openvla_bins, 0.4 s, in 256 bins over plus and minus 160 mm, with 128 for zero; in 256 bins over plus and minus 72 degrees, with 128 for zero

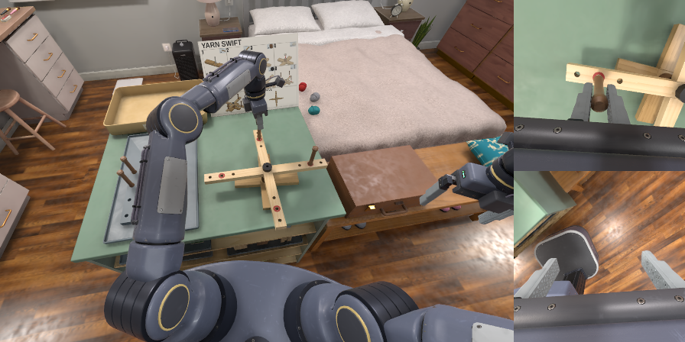R 443 84 478, 0 57 82, 93 31 -22, 110. L 10 -175 795, 11 60 79, 24 76 -61, 18. Base. Camera 693, 0 -58 -82

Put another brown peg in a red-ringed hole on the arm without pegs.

128 128 128 128 128 128 255 128 132 134 126 128 128 0 128 128 128
